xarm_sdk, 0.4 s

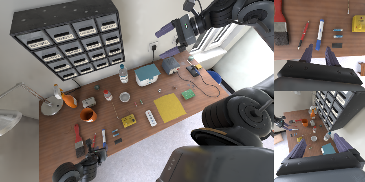R 344 -414 509, 65 42 -63, 69 -68 26, 94. L 360 91 79, 25 -23 -94, -65 -76 1, 44. Base. Camera 198 -51 807, 28 -37 -89, -80 -60 0
right.set_servo_cartesian([343.7, -413.9, 509.0, 157.2, -47.1, 62.6])
right.set_gripper_position(850)
left.set_servo_cartesian([360.2, 90.8, 79.1, 179.3, -20.2, -40.5])
left.set_gripper_position(394)
base.move(0.0, 0.0, 0.0)

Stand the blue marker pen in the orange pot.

right.set_servo_cartesian([343.8, -413.9, 509.1, 157.1, -47.1, 62.6])
left.set_servo_cartesian([360.7, 89.9, 50.2, 180.0, -20.0, -39.8])
base.move(0.0, -0.1, 0.0)
